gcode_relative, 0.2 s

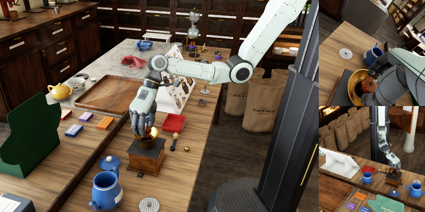R 679 57 186, -1 0 -100, 71 71 0, 47, tips 19 23 149, 31 90 150, 8 89 150, -14 51 74. Base. Camera 821 919 817, -19 -83 -52, -97 22 0

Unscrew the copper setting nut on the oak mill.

G91 G1 X0.0 Y0.0 Z0.0 A0.1 B0.0 C-15.0 S45.9
M100 (ring) 1.0 -1.2 3.2
